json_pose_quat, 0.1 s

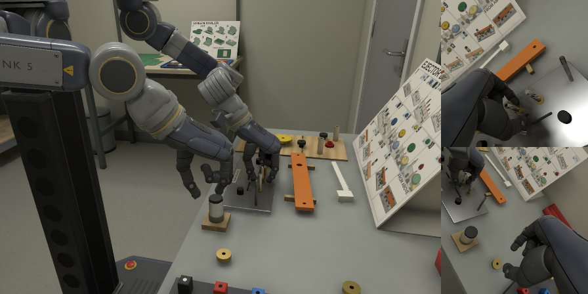R 407 -271 136, 0 0 -100, 87 50 0, 12, tips 15 28 124, 15 67 126, 6 43 74, -10 41 66, -21 39 59. L 469 -20 26, -1 0 -100, -100 0 1, 12, tips 18 -28 124, 16 -64 126, 6 -46 62, -10 -43 56, -22 -42 51. Base. Camera 545 -718 426, -22 88 -42, 97 24 -2
{"right": {"position": [0.407, -0.271, 0.136], "rotation": [0.002, -0.501, -0.865, -0.002], "gripper": 0.012, "thumb": [0.015, 0.028, 0.124], "index": [0.015, 0.067, 0.126], "middle": [0.006, 0.043, 0.074], "ring": [-0.010, 0.041, 0.066], "little": [-0.021, 0.039, 0.059]}, "left": {"position": [0.469, -0.020, 0.026], "rotation": [0.004, 0.708, -0.706, -0.001], "gripper": 0.012, "thumb": [0.018, -0.028, 0.124], "index": [0.016, -0.064, 0.126], "middle": [0.006, -0.046, 0.062], "ring": [-0.010, -0.043, 0.056], "little": [-0.022, -0.042, 0.051]}, "base": [0.000, 0.000, 0.000]}

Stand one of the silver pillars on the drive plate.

{"right": {"position": [0.407, -0.276, 0.136], "gripper": 0.013, "index": [0.015, 0.067, 0.125], "ring": [-0.010, 0.041, 0.065]}, "left": {"position": [0.469, -0.020, 0.031], "gripper": 0.011, "thumb": [0.016, -0.029, 0.124], "index": [0.016, -0.065, 0.125], "middle": [0.006, -0.044, 0.068], "ring": [-0.010, -0.042, 0.060], "little": [-0.022, -0.040, 0.054]}}
